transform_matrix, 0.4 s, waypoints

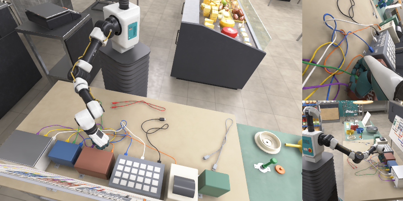R 432 -618 32, -10 -33 -94, 84 48 -26, 0, tips 17 37 106, 19 54 108, 6 44 67, -10 41 60, -22 41 54. Base. Camera 874 -769 910, -39 53 -75, 75 66 7
matrix: -0.537 0.838 -0.098 0.432 0.811 0.480 -0.335 -0.618 -0.233 -0.259 -0.937 0.032; gripper: 0.000; thumb: 0.017 0.037 0.106; index: 0.019 0.054 0.108; middle: 0.006 0.044 0.067; ring: -0.010 0.041 0.060; little: -0.022 0.041 0.054
base: 0.000 0.000 0.000

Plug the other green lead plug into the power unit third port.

matrix: -0.546 0.837 -0.033 0.438 0.764 0.482 -0.428 -0.622 -0.343 -0.259 -0.903 0.036; thumb: 0.017 0.041 0.104; index: 0.019 0.050 0.106; middle: 0.006 0.044 0.066; ring: -0.010 0.041 0.059; little: -0.021 0.041 0.053
